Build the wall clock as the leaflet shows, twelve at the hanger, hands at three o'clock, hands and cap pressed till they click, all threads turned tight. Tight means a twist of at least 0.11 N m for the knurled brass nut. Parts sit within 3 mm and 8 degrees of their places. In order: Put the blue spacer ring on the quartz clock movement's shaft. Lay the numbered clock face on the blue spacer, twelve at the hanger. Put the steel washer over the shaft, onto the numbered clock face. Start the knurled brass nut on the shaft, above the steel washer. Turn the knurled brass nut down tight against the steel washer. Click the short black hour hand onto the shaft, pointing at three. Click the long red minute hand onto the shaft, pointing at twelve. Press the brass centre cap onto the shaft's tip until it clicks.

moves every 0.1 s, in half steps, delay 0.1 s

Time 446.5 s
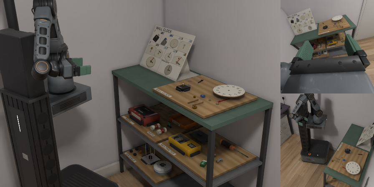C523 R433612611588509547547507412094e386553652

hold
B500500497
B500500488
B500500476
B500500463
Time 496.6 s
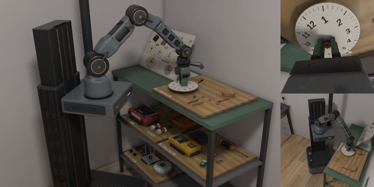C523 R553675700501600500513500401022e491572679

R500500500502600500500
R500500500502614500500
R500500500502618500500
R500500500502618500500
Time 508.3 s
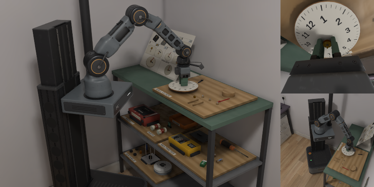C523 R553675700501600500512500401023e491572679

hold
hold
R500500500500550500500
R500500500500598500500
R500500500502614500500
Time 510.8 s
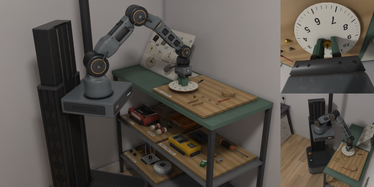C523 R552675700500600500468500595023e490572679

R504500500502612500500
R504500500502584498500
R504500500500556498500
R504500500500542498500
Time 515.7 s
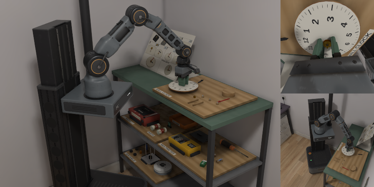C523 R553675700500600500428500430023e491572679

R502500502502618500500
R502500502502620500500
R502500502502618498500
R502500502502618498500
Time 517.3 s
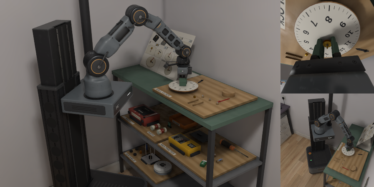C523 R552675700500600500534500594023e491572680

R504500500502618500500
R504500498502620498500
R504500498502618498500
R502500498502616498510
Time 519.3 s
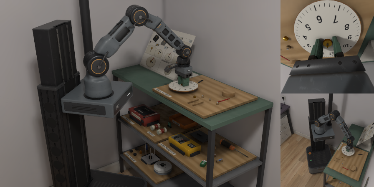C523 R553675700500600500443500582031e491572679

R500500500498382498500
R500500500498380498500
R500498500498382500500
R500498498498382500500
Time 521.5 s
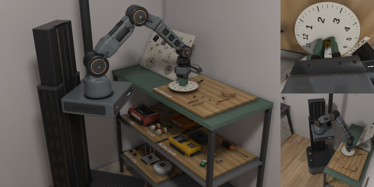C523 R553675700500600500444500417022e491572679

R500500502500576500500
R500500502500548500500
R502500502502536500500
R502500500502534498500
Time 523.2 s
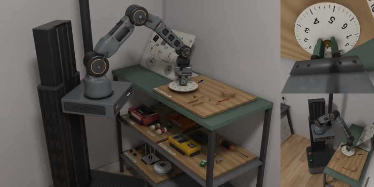C523 R552675700500600500401500513021e490572679

R500500500500530500500
R500500500500536500500
R500500500500534500500
R502500500500520500500
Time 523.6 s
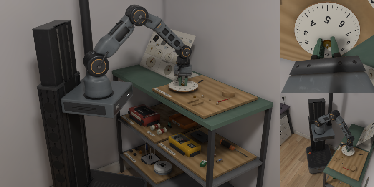C523 R552675700500600500405500530021e490572679

hold
hold
R502500500500516500500
R502500500500532500500
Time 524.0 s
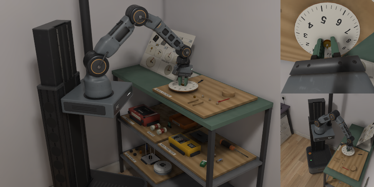C523 R552675700500600500408500539021e491572679

R502500500500536500500
R502500500500534500500
R502500500502522498500
hold
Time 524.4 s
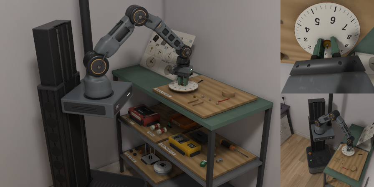C523 R552675700499600499420500560021e491572679

R502500500500500500500
hold
hold
R502500500500514500500
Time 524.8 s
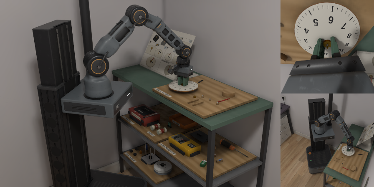C523 R552675700500600500422500563021e491572679

R502500500500530500500
R502500500500536498500
R502500500500534498500
R502500500502522500500
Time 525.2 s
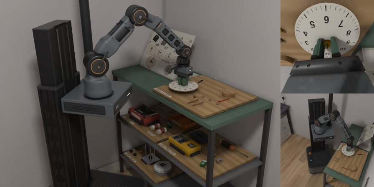C523 R552675700500600499435500576021e491572679

hold
hold
R502500500500516498500
R502500500500530498500
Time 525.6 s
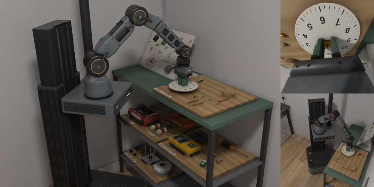C523 R552675700500600500444500583021e490572679

R502500500500536500500
R502500500500534500500
R502500500500520500500
hold
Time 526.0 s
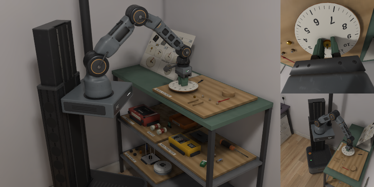C523 R552675700500600500464500593021e490572679

hold
R502500500500516498500
R502500500500532498500
R502500500500536500500
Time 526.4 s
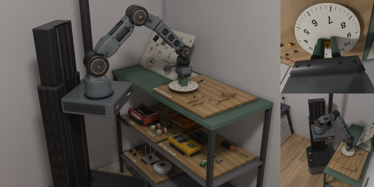C523 R552675700500600500472500596021e490572679

R502500500502534500500
R502500498502522500500
R502500498500508500500
hold
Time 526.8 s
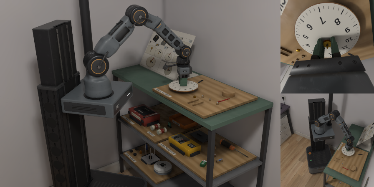C523 R552675700500600500494500600021e490572679

hold
R502500498500514498500
R502500500500530498500
R502500498500536500500
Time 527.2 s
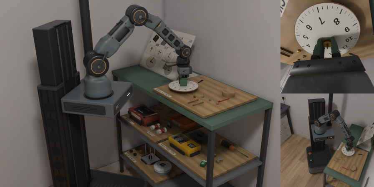C523 R552675700500600500502500600022e490572679

R502500498500534500500
R502500498500522500500
hold
hold
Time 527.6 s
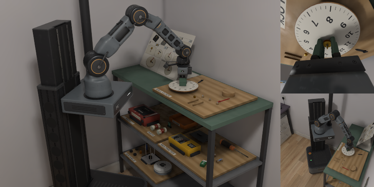C523 R552675700500600500522500598021e490572679

R502500498500514498500
R502500498500530498500
R502500498500536500500
R502500498500534500500
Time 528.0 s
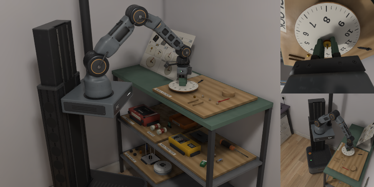C523 R552675700500600500533500594022e490572679

R502500498500522500500
hold
hold
R502500498500514498500
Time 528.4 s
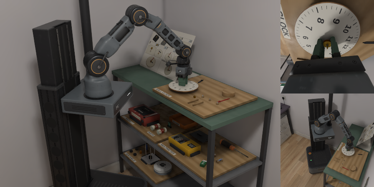C523 R552675700500600500549500587021e491572679

R502500498500530500500
R502500498500536500500
R502500496500534500500
R502500496498522498500
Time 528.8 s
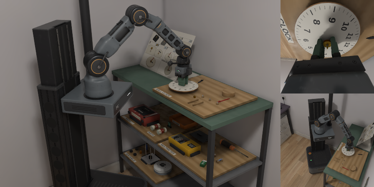C523 R552675700500600500563500577021e491572679

hold
hold
R502500496500522500500
R502500496500544500500
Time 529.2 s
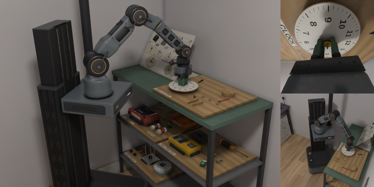C523 R552675700500600500572500569021e490572679

R502502498500552500500
R500502496500554500500
R500502496500554500500
R500502496500552500500
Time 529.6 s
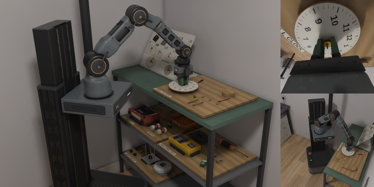C523 R552675700500600500591500541021e491572679

R500502496500552500500
R500502496500554500500
R500502496500554500500
R500502496498552500500
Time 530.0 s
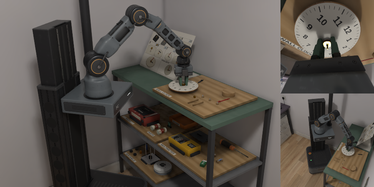C523 R552675700500600500600500497021e491572679

R500502496498552500500
R500502496500554500500
R500502496500554500500
R500502496500550500500
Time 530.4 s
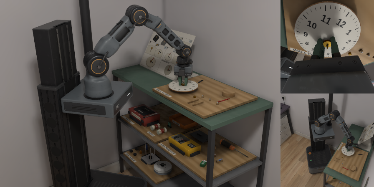C523 R553675700500600500593500462022e491572679

R500500500500496500500
hold
hold
hold
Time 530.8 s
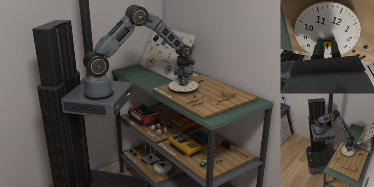C523 R553675700500600500589500455022e491572679

hold
R500500498500514500500
R500500498500530500500
R500500498500536500500
R500500498500534500500
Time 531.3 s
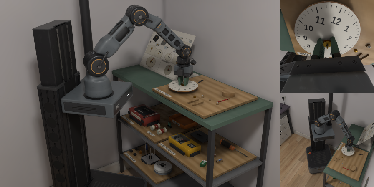C523 R553675700500600500584500446021e491572679

R500500498500522500500
hold
hold
R500500500500502500512
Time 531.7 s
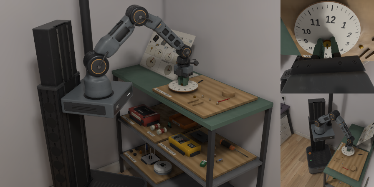C523 R553675700500600500574500433022e491572679

hold
hold
hold
hold
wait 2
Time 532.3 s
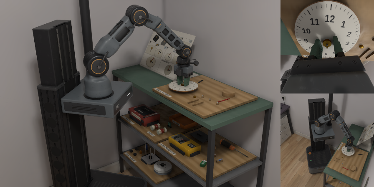C523 R553675700500600500574500432034e491572679

hold
R500478500502500496500
R504456504508502493492
R521454519515504487500
R543470539521504481500
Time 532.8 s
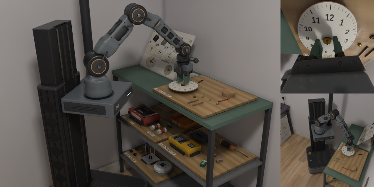C523 R553669701504600504573500432033e487568678

R567486566530506474500
R584500582536510467500
R594512588536514463500
R594520584534516464500
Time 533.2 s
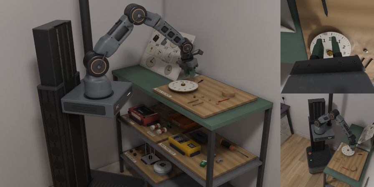C523 R567667714522595523570501428026e490571680

R581526571526514470500
R562528556517510479500
R539530537509506485500
R521528521
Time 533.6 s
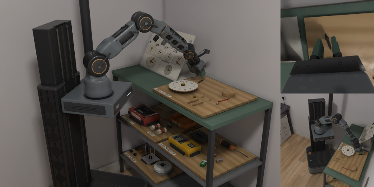C523 R584672729544582536563500422026e497583686

R509516507502502498500
hold
hold
R500500500
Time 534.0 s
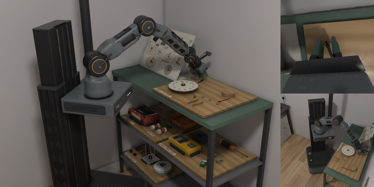C523 R587675732548580537561500421026e500587687

hold
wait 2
R502508504
R502518506
R502520506
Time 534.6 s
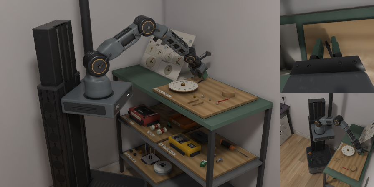C523 R587676732548580537561500421026e500587687

R500516502
R500510500
hold
hold
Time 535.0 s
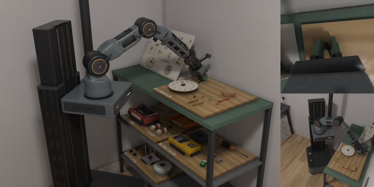C523 R588679733548580537561500421026e501590688

R500504500500500500474
hold
hold
hold
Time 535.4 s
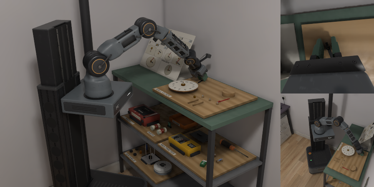C523 R588679733548580537561500421020e501589688

hold
hold
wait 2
R495484492
R485462483498494500500
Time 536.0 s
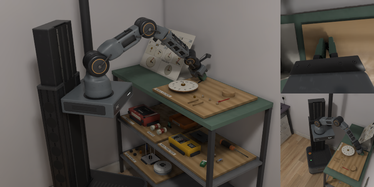C523 R588679733548580537561500421013e501589688

R466442468490468501500
R445434454480440503500
R432448443480418505500
R421468435484404507500
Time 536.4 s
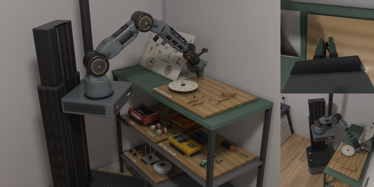C523 R580668726538583541578495438012e496579683

R417484432497398508500
R415494432507402510500
R423502437515422509500
R434506446517444509500
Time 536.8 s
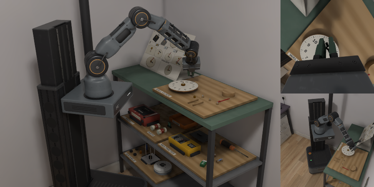C523 R562664712500585552600497505012e494573673

R453512461513466507500
R472516474506484504500
R485512487
hold
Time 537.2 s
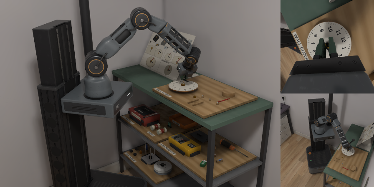C523 R552666704481580557595499533012e495574668

hold
hold
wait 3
R500508504
R501514508
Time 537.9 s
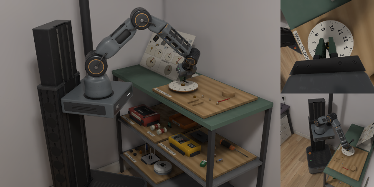C523 R551666703481580557594499533012e495574668

R500518506
R500518502
R500512500
hold
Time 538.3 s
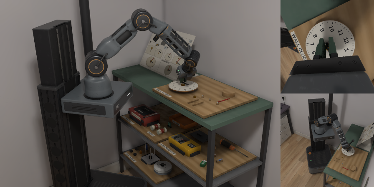C523 R551670704480580557594499533012e497575668

hold
R500504500
R500508500
R500510500
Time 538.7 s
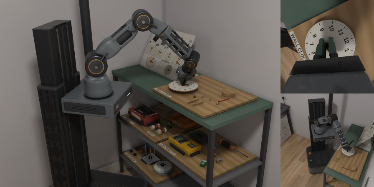C523 R551671704481580557594499533012e497576668

R500512500
R500512500
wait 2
R500506500
R500502500498500502513
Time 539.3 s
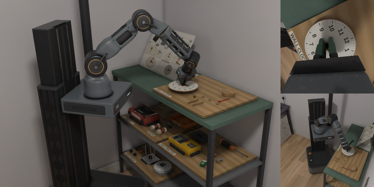C523 R551671704481580557594499533012e497576668

hold
R500500500500500500500
hold
hold
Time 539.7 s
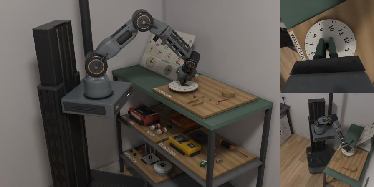C523 R551671704480580557594500533016e497576668

hold
hold
hold
R502482500
R506466496500504498500
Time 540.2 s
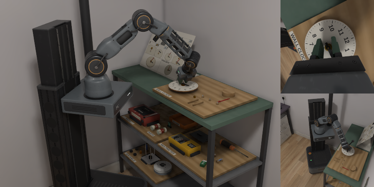C523 R551671704480580557594500533025e497576668

R519468479500512496500
R537480461500520496500
R560492442498532498500
R573502427496542500500
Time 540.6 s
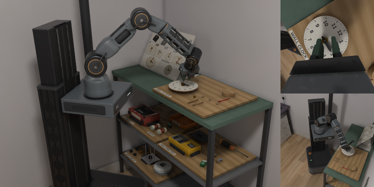C523 R557665698489581558598498522025e495573666

R580508416498548502500
R582512414498552504500
R582514414498552502500
R584516414500552500500
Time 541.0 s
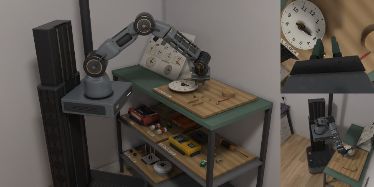C523 R574666680508582557599500485025e499578658

R580518414502548500500
R575520421502542498500
R564522433502534496500
R551526448502524498500
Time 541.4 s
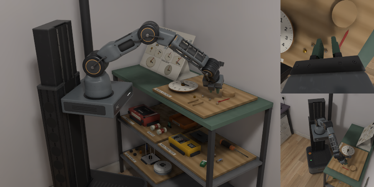C523 R591670662527581552588500453025e505587650

R534528468500514498500
R517524483500508500500
R506514494
hold
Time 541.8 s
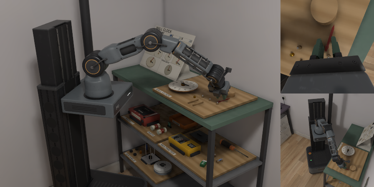C523 R597675655533580550583501445025e508595646

hold
hold
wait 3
R496506502
R490514505
